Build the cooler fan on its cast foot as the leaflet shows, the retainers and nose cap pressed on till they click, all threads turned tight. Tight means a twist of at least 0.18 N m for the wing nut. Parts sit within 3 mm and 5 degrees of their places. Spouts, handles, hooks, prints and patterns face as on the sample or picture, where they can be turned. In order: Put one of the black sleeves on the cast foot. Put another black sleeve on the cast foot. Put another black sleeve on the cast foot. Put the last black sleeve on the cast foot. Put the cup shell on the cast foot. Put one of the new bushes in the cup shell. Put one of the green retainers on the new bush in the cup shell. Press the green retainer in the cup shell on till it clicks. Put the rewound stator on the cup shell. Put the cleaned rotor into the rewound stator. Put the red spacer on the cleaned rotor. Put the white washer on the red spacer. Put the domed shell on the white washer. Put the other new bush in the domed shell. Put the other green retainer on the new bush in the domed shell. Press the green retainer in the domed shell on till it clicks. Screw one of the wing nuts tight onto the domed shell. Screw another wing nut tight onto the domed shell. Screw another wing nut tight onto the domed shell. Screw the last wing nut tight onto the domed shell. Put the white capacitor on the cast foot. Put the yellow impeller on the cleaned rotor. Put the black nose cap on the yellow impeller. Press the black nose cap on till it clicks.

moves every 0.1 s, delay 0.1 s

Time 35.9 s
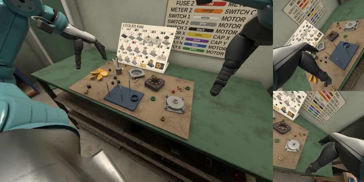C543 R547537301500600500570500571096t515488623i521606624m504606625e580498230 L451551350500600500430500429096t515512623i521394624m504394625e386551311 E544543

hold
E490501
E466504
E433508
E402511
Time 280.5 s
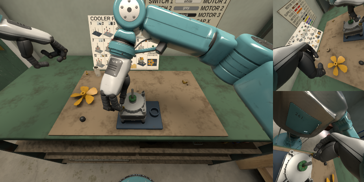C548 R484566297499600499474499404007t515536624i524558625m507558625e550534305 L426552328500600500429500430013t517473606i517433607m506457575e375553273 E500548

R500500500501467499500
R500500500
hold
R500500501501500500500
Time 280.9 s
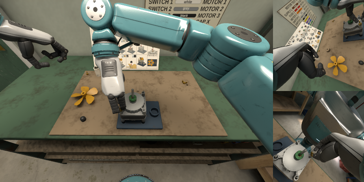C548 R484566297500600499513499401007t515536624i524558625m507558625e543530303 L426553328500600500429500430013t517473606i517433607m506457575e375553273 E500548

hold
R500500500
R500507500500498500500e501496499
R500515500500497500500e501495499
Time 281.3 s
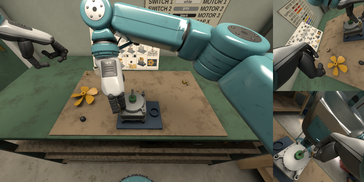C548 R483567297500600499514499401007t515536624i524558625m507558625e543529303 L426553328500600500429500430013t517473606i517433607m506457575e375553273 E500548

R500514500501514500500e513499503
R500507500501540500500
R501502500500557500500
R501500500499563501500e561492498
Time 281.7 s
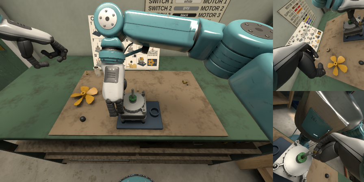C548 R483571297500600501470501405008t514536624i524558625m507559626e555528304 L426552328500600500429500430013t517473606i517433607m506457575e375553273 E500548

R501500500500564501500t501500500
R501500500500563500500e552471485
R500500500499558501500m499497499
R500500501499552501500
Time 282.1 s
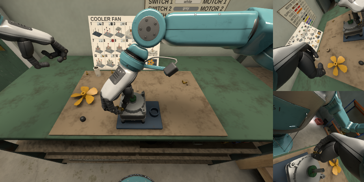C548 R484571297501600501407501462009t515535624i524558625m507560626e575518299 L426553328500600500429500430013t517473606i517433607m506457575e375553273 E500548

R500500500500547501500t501501500e509447473
R501499500500541501500m500497499
R501499500500536501500t501502500m500497499e483441464
R500500500500534500500
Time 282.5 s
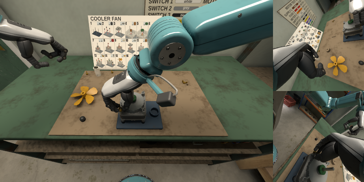C548 R484571297500600500402500521009t515535624i524558625m506559626e574496287 L426552328500600500429500430013t517473606i517433607m506457575e375553273 E500548

R500500499500534500500m500496499e470456466
R500500499499536500500e480480484
R500500500499537500500e487500502
R500500501500538500500e487509512
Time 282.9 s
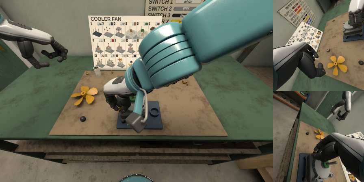C548 R484571297501600500424501565008t516535625i524558625m507559626e565485279 L426552328500600500429500430013t517473606i517433607m506457575e375553273 E500548

R500500500500546500500m499496498e478516519
R500500500500555501500t500502500e463514516
R499500500500561500500m499496498e450511509
R499499500501560500500t499502499e451521514
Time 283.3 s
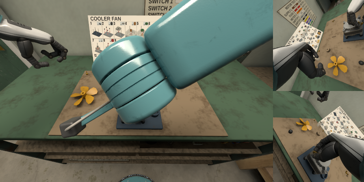C548 R483571297500600499488501599008t516535625i524558625m506558625e551490285 L426552328500600500429500430013t517473606i517433607m506457575e375553273 E500548

R500493499501523499500t499503499e487536528
R501486500500476500500e532533528
R503487501500448500500t500501500
R502493500500440500500t500499500m501499500
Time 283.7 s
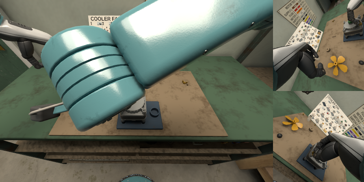C548 R483567297500600500477500597004t515537624i524558625m506555624e557503295 L426553328500600500429500430013t517473606i517433607m506457575e374553273 E500548

R500499500500440500500m501502501
R500501501500443500500m501503501e548531506
R501500500500446501500
R500499500500449501500
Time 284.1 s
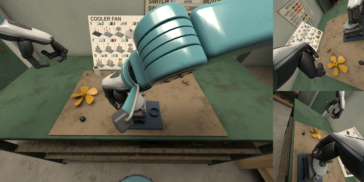C548 R484566296501600500413500550007t515536624i524558625m507557625e577515297 L426552328500600500429500430013t517473606i517433607m506457575e375553273 E500548

R500500501500450500500
R500501502500449500500e497538511
R500501501500448500500
R500500500500445500500
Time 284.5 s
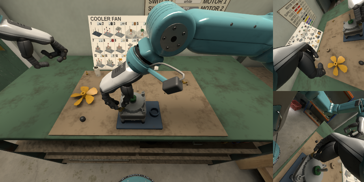C548 R484566297500600500402500480007t515536624i524558625m507558625e577530302 L426552328500600500429500430013t517473606i517433607m506457575e375553273 E500548

R499500500500441500500
R499500500500438500500
R499501500500438500500e445507505
R500501500501437500500e444492500
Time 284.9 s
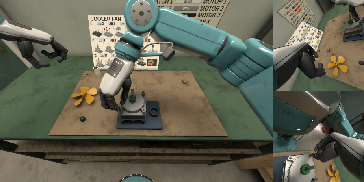C548 R484566297500600499451499413007t515536624i524558625m507558625e558538305 L426552328500600500429500430013t517473606i517433607m506457575e375553273 E500548

R500500500501437500500e448471493
R499499500501453500500e462467491
R499499500501477499500
hold
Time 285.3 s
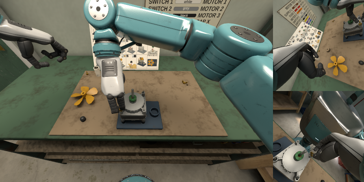C548 R483566297499600499513499401007t515536624i524558625m507558625e543529303 L426553328500600500429500430013t517473606i517433607m506457575e375553273 E500548

hold
hold
R500509500501498500500e500499500
R501517500500500500500e504497500
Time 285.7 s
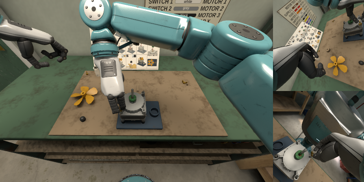C548 R483567297500600500515500401007t515536624i524558625m507558625e542528303 L426552328500600500429500430013t517473606i517433607m506457575e375553273 E500548

R501514500500521500500e523501503
R501505500501546500500
R501500500500560500500
R501500500500563501500t501500500e560490497
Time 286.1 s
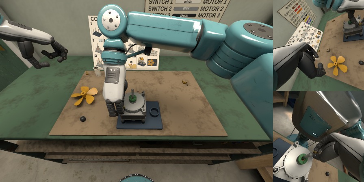C548 R484571297501600501463501407009t514535624i524558625m507559626e557529304 L426553328500600500429500430013t517473606i517433607m506457575e375553273 E500548

R500500501500564501500m499498500
R500499501500563501500t501501500e547469484
R500499500499557501500m499497499
R500499500500551501500e519450475
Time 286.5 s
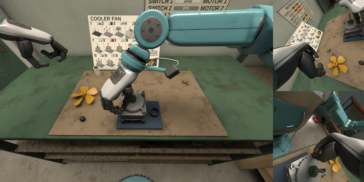C548 R484571297501600500405501468009t515535625i524558625m506560626e576517299 L426552328500600500429500430013t517473606i517433607m506457575e375553273 E500548

R500500500500545501500
R501499500500539501500m500496499e491441467
R501499500500534501500t500502500
R500500500500533500500m500496498
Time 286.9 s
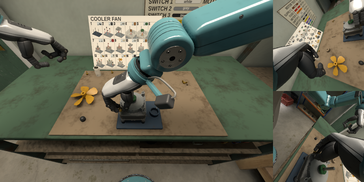C548 R484571297500600500403500525009t515535625i524558625m506559626e573494286 L426553328500600500429500430013t517473606i517433607m506457575e375553273 E500548

R500500500500533500500e471461468
R501500500500535500500t500502499e481484486
R500500500500536500500m499496498e488501503
R500500501500538500500e487509512
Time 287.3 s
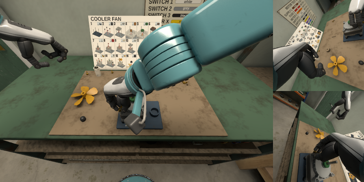C548 R484571296501600500426500567008t515536624i524558625m506559626e564484279 L426552328500600500429500430013t517473606i517433607m506457575e375553273 E500548

R500500501500546500500m500495498e477515519
R500499500500556501500e463515517
R500499500500561501500e452517514
R500499500501557500500e454524516
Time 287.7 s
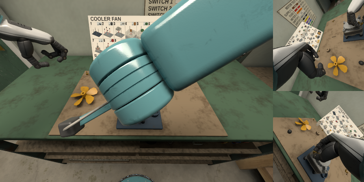C548 R483571297499600500490500600008t515535624i524558625m507558625e551491285 L426552328500600500429500430013t517473606i517433607m506457575e375553273 E500548

R500492499500519499500
R500485499500473499500m499496498
R502487500500445500500
R502495500500439500500t500499500m499500500e562522513
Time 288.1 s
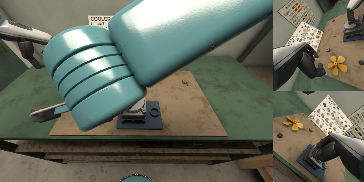C548 R483567297500600500475500597004t515537624i524558625m506554624e558497291 L426553328500600500429500430013t517473606i517433607m506457575e375553273 E500548

R501500501500442500500m500503501e556528511
R500500500500445500500m501503502
R501500500500448501500
R501500501500451501500m500501501
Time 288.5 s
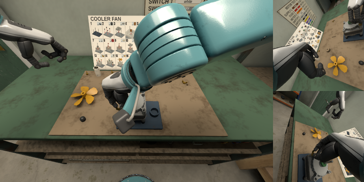C548 R484566296500600500413500550007t515536624i524558625m507557625e577509295 L426552328500600500429500430013t517473606i517433607m506457575e375553273 E500548

R500500502500452500500
R499500501500451500500
R499500501500450500500
R500501501500448500500
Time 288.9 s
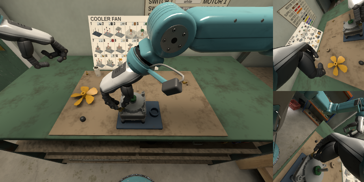C548 R484566297500600500401500483007t515536624i524558625m506558626e578525300 L426552328500600500429500430013t517473606i517433607m506457575e375553273 E500548

R500501500500443500500e466527513
R500500500501439500500
R499500500501437500500
R499501500501437500500e441506503
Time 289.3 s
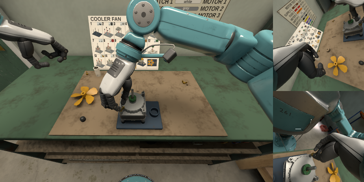C548 R484566297499600500447500415007t515536624i524558625m506558626e561535305 L426553328500600500429500430013t517473606i517433607m506457575e375553273 E500548

R499501499501437500500e441488497
R500499500501449499500e456476492
R500499500501472499500
hold
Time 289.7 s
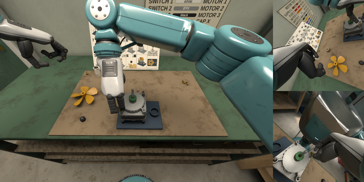C548 R484566297499600499512499401007t515536624i524558625m506558626e543529303 L426552328500600500429500430013t517473606i517433607m506457575e375553273 E500548

hold
hold
R500509500501498499500e499496499
R500516500500500499500e502494499
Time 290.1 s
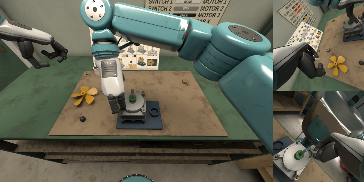C548 R484568297500600500514500401007t515536624i524558625m506558626e543529303 L426553328500600500429500430013t517473606i517433607m506457575e375553273 E500548

R500513500500521500500e521499503
R501505500501546500500
R502501500500560500500
R501500500500563501500e560491497
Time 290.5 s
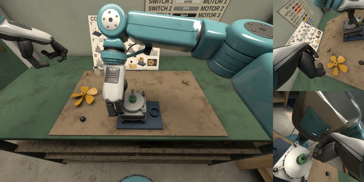C548 R484571297501600501463501407009t515535624i524558625m506560626e557528304 L426552328500600500429500430013t517473606i517433607m506457575e375553273 E500548

R500500501500564501500m500498499
R500500501500563501500e549467483
R501499500499557501500t500501500
R501499500500551501500m500497499
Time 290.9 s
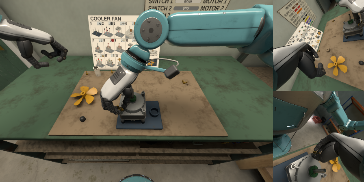C548 R484571297501600501405501468009t515535624i524558625m506560626e576516298 L426552328500600500429500430013t517473606i517433607m506457575e375553273 E500548

R500500500500545501500m500496498e504444471
R500499500500539501500
R500499500500535501500m500496498
R501500500500533500500
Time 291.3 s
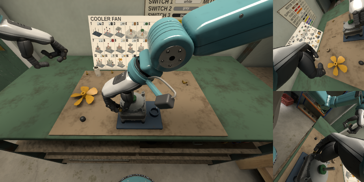C548 R484571297500600500403500525009t515535624i524558625m507559626e573494286 L426552328500600500429500430013t517473606i517433607m506457575e375553273 E500548

R501500500500533500500t500502500m500496498e471460467
R501500500500534500500m499495498e480482485
R500500500500536500500e488500502
R500500500500538500500e487510512
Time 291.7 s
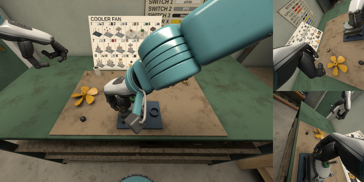C548 R484571297500600500426500567008t515536625i524558625m506559625e564484279 L426553328500600500429500430013t517473606i517433607m506457575e375553273 E500548

R500500500500546500500e478516519
R500499500500556500500e464519521
R500499500500562500500e452518516
R500499500501557500500e454522514
